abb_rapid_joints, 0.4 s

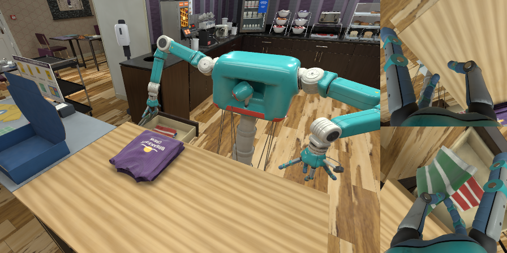R joints 31 114 -97 108 -110 24 113, 140 -682 858, 0 -25 -97, 2 97 -25, 1, tips 0 -6 122, 96 0 108, 0 9 123, -95 0 110. L joints 58 77 -61 114 -93 83 63, 406 350 984, 0 -1 -100, 97 23 0, 26, tips 0 20 123, 94 0 110, 0 -20 123, -96 0 109. Torso joints 509. Base. Camera 1112 254 1590, -71 -44 -55, -51 86 -2
T_ROB_R: MoveAbsJ [30.9,114.0,-97.4,108.3,-110.4,24.4,113.5], vmax, fine, tool0;
T_ROB_R: g_MoveTo 0.8;
T_ROB_R: Set_thumb [0.0,-5.6,122.1];
T_ROB_R: Set_index [96.3,0.0,108.4];
T_ROB_R: Set_middle [0.0,8.6,123.0];
T_ROB_R: Set_ring [-95.1,0.0,109.6];
T_ROB_L: MoveAbsJ [58.0,77.2,-60.8,114.3,-92.9,83.2,62.9], vmax, fine, tool0;
T_ROB_L: g_MoveTo 26.4;
T_ROB_L: Set_thumb [0.0,19.6,123.0];
T_ROB_L: Set_index [94.5,0.0,110.1];
T_ROB_L: Set_middle [0.0,-20.2,122.8];
T_ROB_L: Set_ring [-96.2,0.0,108.5];
Set_torso [509.2];
Set_base [0.0,0.0,0.0];

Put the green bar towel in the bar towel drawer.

T_ROB_R: MoveAbsJ [30.5,112.8,-97.6,110.6,-119.7,25.8,123.2], vmax, fine, tool0;
T_ROB_R: g_MoveTo 0.0;
T_ROB_R: Set_thumb [0.0,-0.2,119.7];
T_ROB_R: Set_index [96.2,0.0,109.2];
T_ROB_R: Set_middle [0.0,1.2,119.3];
T_ROB_R: Set_ring [-96.7,0.0,108.5];
T_ROB_L: g_MoveTo 26.6;
T_ROB_L: Set_index [96.8,0.0,107.8];
T_ROB_L: Set_middle [0.0,-20.3,122.5];
T_ROB_L: Set_ring [-96.5,0.0,108.3];
Set_base [-0.1,0.0,0.0];
